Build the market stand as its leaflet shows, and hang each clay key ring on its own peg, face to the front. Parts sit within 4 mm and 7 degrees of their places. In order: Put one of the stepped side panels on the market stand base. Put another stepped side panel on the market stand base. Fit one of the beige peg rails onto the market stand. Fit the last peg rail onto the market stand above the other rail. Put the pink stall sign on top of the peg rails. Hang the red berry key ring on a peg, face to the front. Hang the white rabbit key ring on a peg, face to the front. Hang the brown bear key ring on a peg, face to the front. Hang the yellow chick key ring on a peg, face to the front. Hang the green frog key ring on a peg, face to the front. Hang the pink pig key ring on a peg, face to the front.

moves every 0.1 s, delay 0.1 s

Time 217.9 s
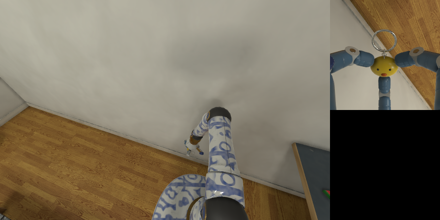C548 R547754375494599508401495485031t500475632i521511632m480511632e555615342 E502548

Re500496500
Rt500502499i497500499m502498499
hold
hold
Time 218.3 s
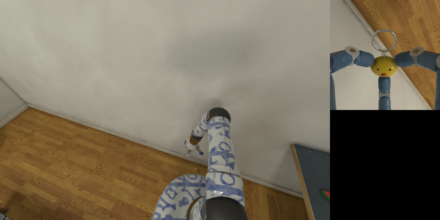C548 R547755375494599508401495485031t500475632i520511632m480511632e555616342 E502548

hold
R501499500
R507496499499504499500
R519489496497512498500
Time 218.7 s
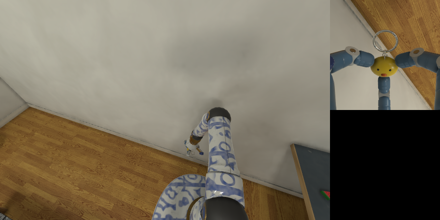C548 R547754375494599508401495485031t500476632i520512632m480510633e555615342 E502548

R533480492495521498500i499498499m503499499
R547470487492532497500
R558461480488543497500i498498499
R559454473484549500500
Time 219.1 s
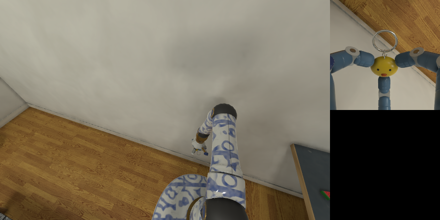C548 R561746371499600502402498518031t500476632i520512632m480510633e559607340 E502548

R556450468483552503500
R551447466482555507500
R545442464481558512500
R541437463483560517500
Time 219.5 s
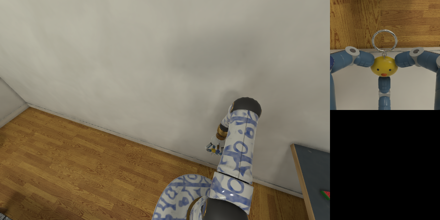C548 R586724357488598483444508583031t500476632i520511632m480511633e573592332 E502548

R536435466487559521500
R531434470492557524500
R528435474498554525500e542473439
R528434476503551524500e533470433
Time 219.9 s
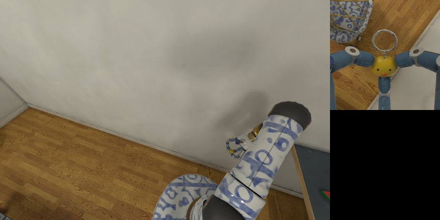C548 R600696342447585495526521594031t500476632i520511632m480511633e592579312 E502548

R530430477507550523500e520466431
R531427477510549521500e505462432
R533423475513548518500
R533423472515544514500
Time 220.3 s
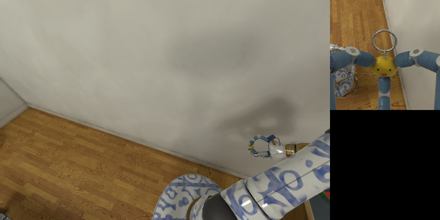C548 R611670335438566542573530561031t500476632i520511632m480511633e600564283 E502548

R530429472515537509500
R526437473513531506500
R521447475511525504500
R517456478509519502500
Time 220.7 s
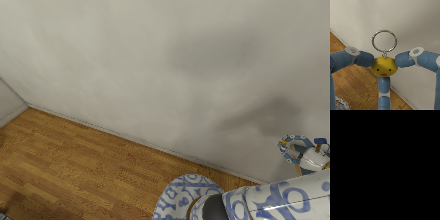C548 R627634323474542587592537510031t500476632i520511632m480511633e588547264 E502548

R513466482507514501500
R508477487505509501500
R504487493503504501500
hold
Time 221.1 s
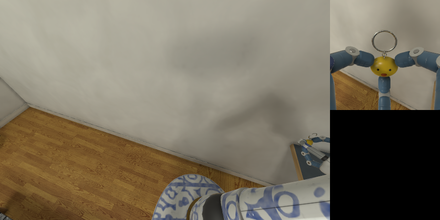C548 R633619315493533594592539494031t500476632i520511632m480511633e578541259 E502548

hold
hold
hold
hold
B500499497
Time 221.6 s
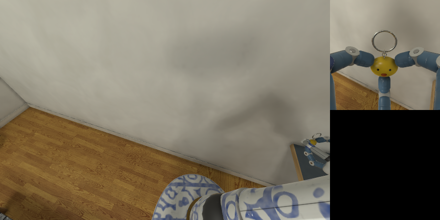C548 R634617314494531595591540492031t500476632i520511632m480511633e578541258 E502548

B499497492
B497495486
B496493480
B496491474
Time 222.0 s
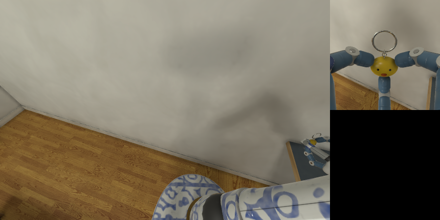C548 R634617314494531595591540492031t500476632i520511632m480511633e577541259 E502548

B496489469
B494487464
B493486459
B492484454
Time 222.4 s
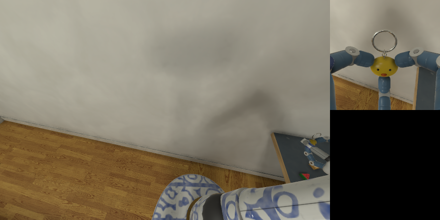C548 R634617314494531595591540493031t500476632i520511632m480511633e577541259 E502548

B491483449
B491481445
B490479440
B489478436
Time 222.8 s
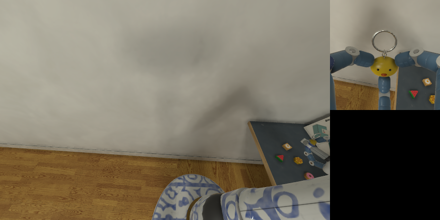C548 R634617314494531595591540493031t500476632i520511632m480511633e578541258 E502548

B488477433
B488476430
B487475426
B486474425
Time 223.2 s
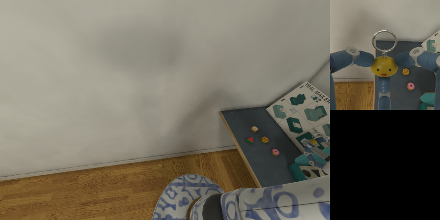C548 R634617314494531595591540493031t500476632i520511632m480511633e576541260 E502548

B486473422
B486473420
B486472419
B485472417
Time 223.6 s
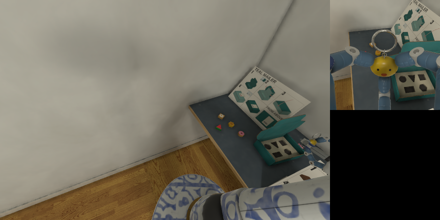C548 R634617314494531595591540493031t500476632i520511632m480511633e576541260 E502548

B485472416
B485472417
B485471416
Rt500502498i498499500m503498498 B485471417
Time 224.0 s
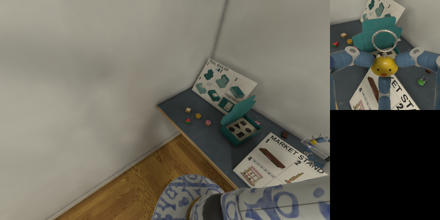C548 R634617314494531595591540493031t500476632i520511632m480511633e576541260 E502548

B485472418
B485473419
B486473421
B486473422
